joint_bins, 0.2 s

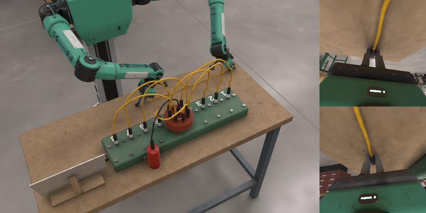R joints 81 -4 -116 86 84 -94 4, 459 31 15, 0 -50 -87, 100 0 0, 16. L joints 88 75 -124 101 54 -72 -50, 462 617 16, 0 50 -86, -100 1 1, 16. Torso joints 728. Base. Camera 1676 -382 1320, -63 27 -72, 44 89 -5

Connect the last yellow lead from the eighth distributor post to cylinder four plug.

128 128 128 128 128 128 128 0 128 127 128 127 128 126 129 0 128 128 128 128
